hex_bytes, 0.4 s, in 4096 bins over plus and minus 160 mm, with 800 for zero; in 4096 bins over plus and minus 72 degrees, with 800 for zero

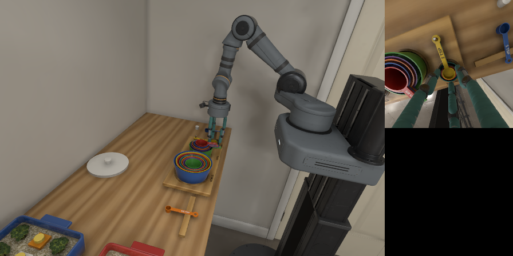R 161 550 993, 1 100 0, -16 1 99, 47. Base. Camera 608, 4 45 89, 100 -9 0

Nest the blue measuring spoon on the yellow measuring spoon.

7FA80B7997FF8007C79F4800800800
